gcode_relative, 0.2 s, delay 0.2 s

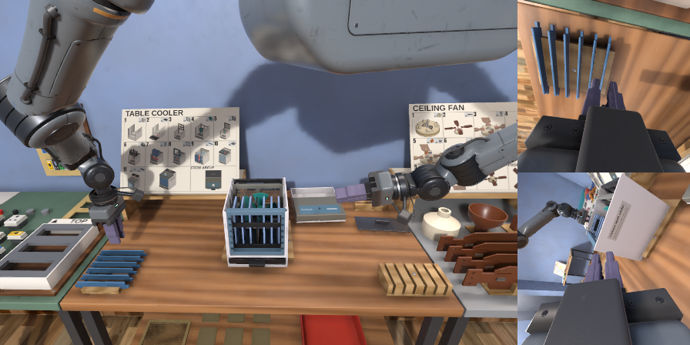R 221 -147 216, 51 82 -25, 36 -47 -80, 10. L 476 429 79, 0 0 -100, 91 -40 0, 15. Base. Camera -309 277 608, 84 -32 -44, -36 -93 -3

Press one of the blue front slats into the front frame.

T1 G91 G1 X0.0 Y0.0 Z0.0 A0.0 B0.0 C0.0 S9.9
T2 G91 G1 X-0.6 Y0.0 Z-9.6
